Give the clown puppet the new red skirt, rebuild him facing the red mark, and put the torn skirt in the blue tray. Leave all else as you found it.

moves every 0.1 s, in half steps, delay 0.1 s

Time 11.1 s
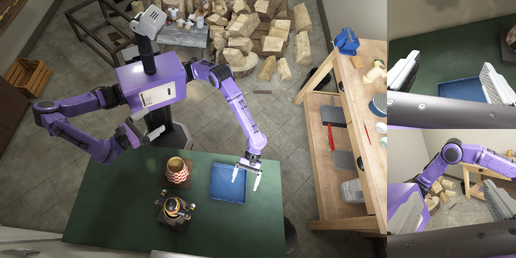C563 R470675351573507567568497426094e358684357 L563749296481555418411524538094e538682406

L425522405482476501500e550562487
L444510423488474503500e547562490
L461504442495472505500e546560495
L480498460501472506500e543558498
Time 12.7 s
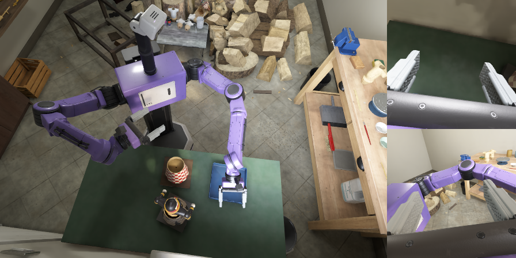C563 R470675351573507568568497427094e358684357 L553753280504565424400509502094e557708406

hold
hold
hold
R509498477504508499500 L477494508498504500491
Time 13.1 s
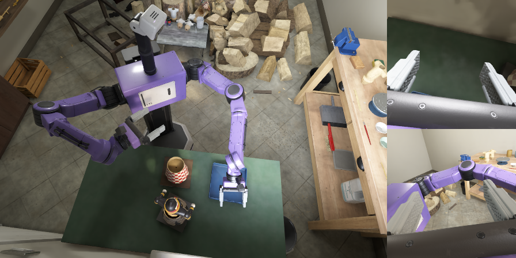C563 R470675351573507568568497427094e358684357 L554753281503566425400507502094e557709406

R516496451507518496500 L450488515497510503500
R527496419513532495500 L416480525495516503500
R532496399515538492500 L392476531493520506500
R533498386515544494500 L379472537491524506500
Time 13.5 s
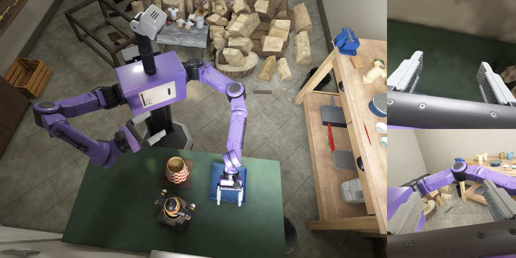C563 R473675342580503559559500420094e359685356 L545751283498564423400506508085e559706409

R532500381515546494500 L373472538491526506500
R528508380516548496500 L373472538491526506500
R524514381514548497500 L371472538491526506500
R515522381512548499500 L371472538491524506500
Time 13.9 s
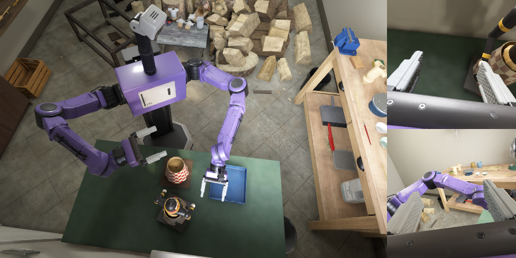C563 R478675323593496537537506407094e361685354 L525746290485560421402503521085e561703412

R510528382511550501500 L374472540492524508500
R502534386511550503500 L383474536491524506500
R497540389512550505500 L399478532493522506500
R490546393510548508500 L423482523495516503500
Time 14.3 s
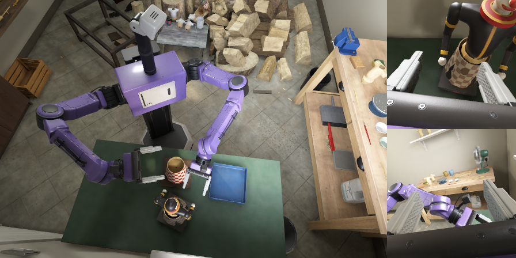C563 R479679305599495513514511402094e362685354 L506742295473556421406501533085e560702412

R484552397511548510500 L447488518497510503500
R478558403509548510500 L469494510499506502500
R473562410509548512500
R465568418508548515500
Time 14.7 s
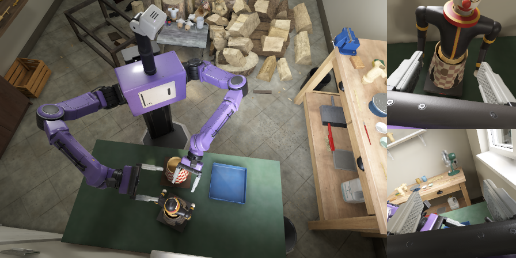C563 R477688286599500483483518403094e361686353 L495740299466553422408501540085e559701411

R460572423509546518500
R454578431509546520500
R448582439509544520500
R442586449510544522500
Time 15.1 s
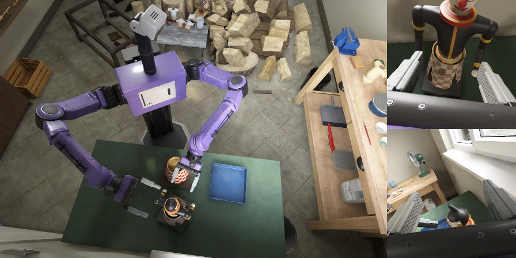C563 R470701273590511458456519412094e360685355 L495740299466553423409500540085e559701411

R438590458512542524500
R434590467512540524500
R430592476513540526500
R424596486513538528500
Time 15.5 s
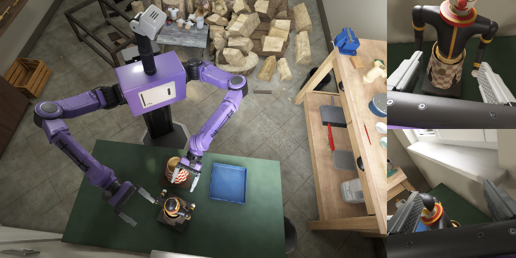C563 R461714267577523441437518424094e359685356 L495740299466553423409500540085e560701411

R421598497514538530500
R417600506516536529500
R417598515516536529500
R419592520516532529500
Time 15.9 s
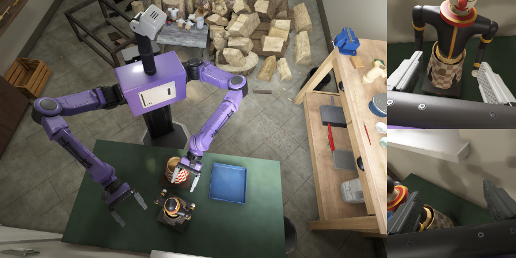C563 R446732266555541427418511444094e358681360 L495740299466553423409500540085e560701411

R428584524515528527500
R441566521514522521500
R459546517510516516500
R476526510
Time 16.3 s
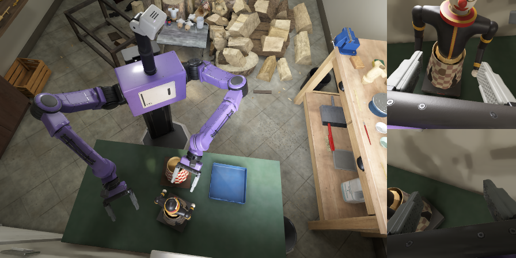C563 R435744269538553424410503456094e359678362 L495740299466553423409500540085e560701411

hold
R498504500500502502500
hold
hold
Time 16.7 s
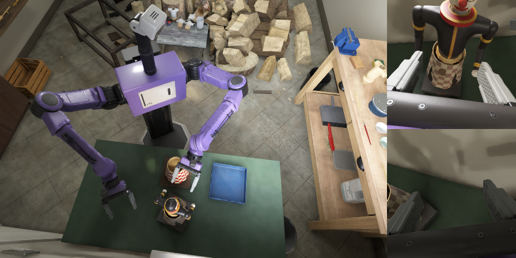C563 R432747270533556424408500460094e360677363 L495740299466553423409500540085e560701411

hold
L493514481
L483530459
L472548437500502500500
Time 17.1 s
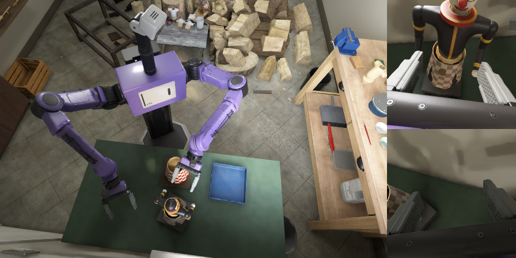C563 R432747270533556424408500461094e360677362 L495740298466553422409500540085e559701411

L466558424
L465558420
L466554424
L471546433
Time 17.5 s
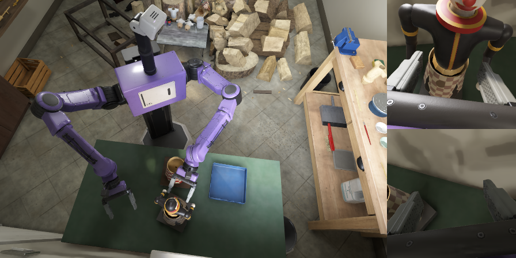C563 R432747270533556424408500461094e360677362 L490749287465553423409500541085e551707401

L475540442
L481532455
L485524467
L493514481
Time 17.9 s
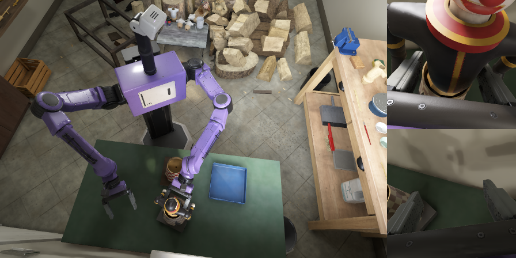C563 R432747270533556424408500461094e360677362 L485756277465553423409500541085e541714393

hold
L500500498
hold
L500500500500500500460
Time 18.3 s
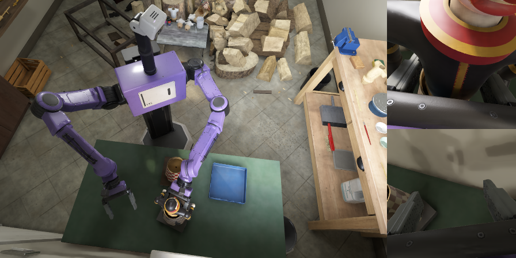C563 R432747270533556424408500460094e360677362 L484758274465553423409500541085e539716392

L500500500500500500460
L500500500500500500460
L500500500500500500490
L500500500500500500490
L500500500500500500490
hold
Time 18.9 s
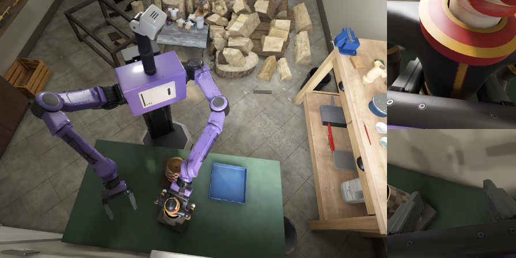C563 R432747270533556424408500460094e360677362 L484758274465553423409500541072e539716392

hold
L500478500
L500454500
L500418500
R499498502 L500396502
L499374502
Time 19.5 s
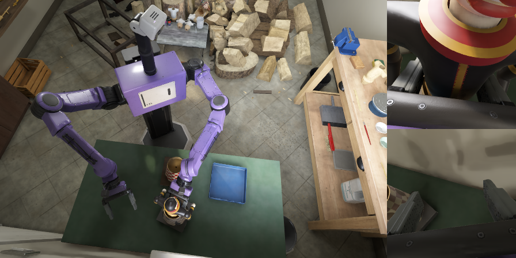C563 R432748270533556424408500460094e360677362 L484750274465553423409500541072e539714392

L499364502
L499358502
L500362502
L507376502
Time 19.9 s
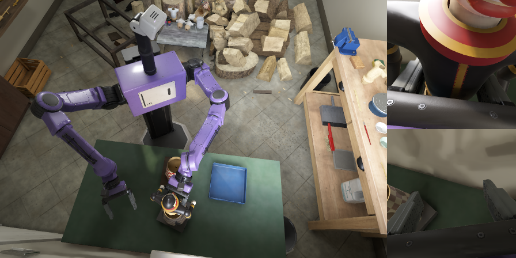C563 R432747270533556424408500460094e360677362 L484728274465553423409500541072e537705393

L520396507498498500500
L553422515498494500500
L591446525500488500500
L620470534500486502500
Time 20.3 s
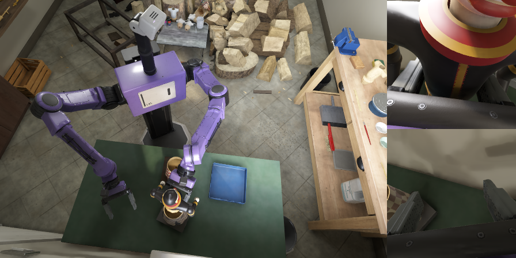C563 R432747270533556424408500460094e360677362 L488712275467553422408500540072e535699395

L635486538500484502500
L640498539500484500500
L640502539500484500500
L640504539500484500500
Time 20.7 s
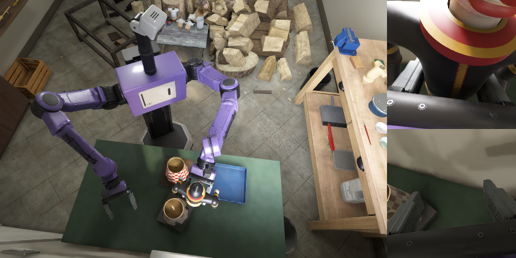C563 R432747270533556424408500460094e360677362 L514709282474553419405500530072e551697405

L640502539500484500500
L640502539500482500500
R505500503500500500460e510494500 L640502539500482500500
R528500503500500502460e531486490 L638502540500482500500
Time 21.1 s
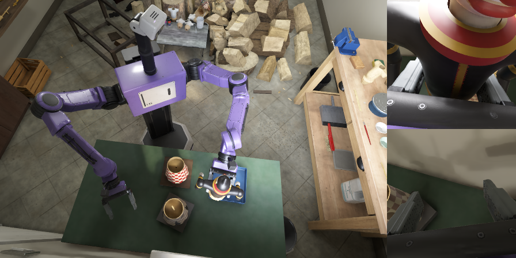C563 R432747270533556424408500460090e360677362 L534710287481553417402500522072e559698412

R557502504501500506460e559478479 L638502540500484500500
R594502505504502507472e591472469 L640502539500484500500
R621504507505502511500 L642504539502484500500
R639506511505502511500 L642502539502484500500
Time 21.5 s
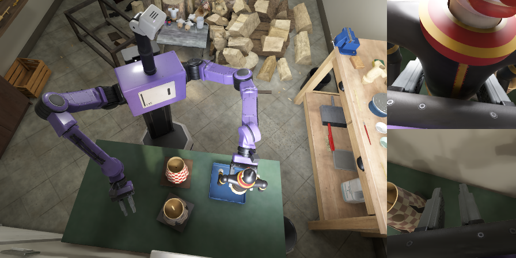C563 R445748270530558425408497461026e373673358 L560711294490553416401500511072e568700423

R641506512505500511500 L640500541500484500500
R633506512505500511500 L638500542500482500500
R618504512504500509500 L636500540500482500500
R593502510504500507500 L627500538500484500500
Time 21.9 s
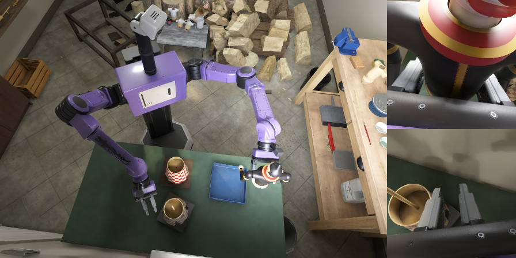C563 R465749272526562426408493461026e390671355 L581711300497553415400500503072e571702427

R565502506e562506499 L615500533500486500500
R536500503 L589500527500490500500
L563498519500492498500
L532498511
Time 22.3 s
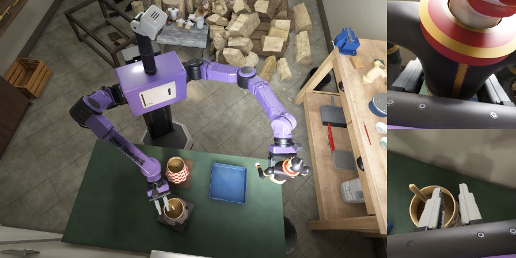C563 R476750273524564427408491461026e403671354 L600712305503553415400499496072e572704429

R496498501500500500500 L512496505
hold
hold
hold
